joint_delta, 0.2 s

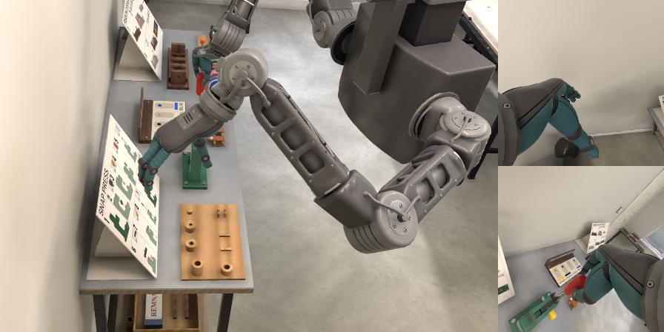R joints 2 122 -31 140 60 -73 139, 310 -493 371, 0 -1 -100, 12 -99 1, 16, tips 15 25 124, 15 69 125, 6 44 74, -10 41 66. L joints 83 28 -48 87 51 -102 40, 633 159 643, 0 0 -100, -100 0 0, 96, tips 15 12 123, 21 -106 124, 4 -106 125, -13 -107 122. Torso joints 546. Base. Camera 911 862 1319, -39 -65 -65, -90 42 12

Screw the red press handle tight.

R500499501500501498502497t499500500i500495500m500500500r500500499 B500500500
